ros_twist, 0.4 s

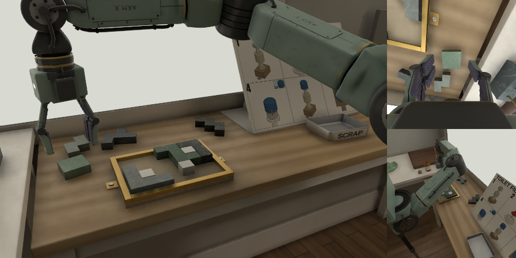R 571 485 79, 0 0 -100, -28 96 0, 72. Base. Camera -21 444 344, 85 -33 -41, -36 -93 0

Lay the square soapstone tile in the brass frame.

twist: {linear: {x: 0.000, y: 0.000, z: -0.088}, angular: {x: -0.02, y: 0.01, z: 0.02}}
gripper: {position: 0.072}
cmd_vel: {linear: {x: 0.000, y: 0.000}, angular: {z: 0.000}}
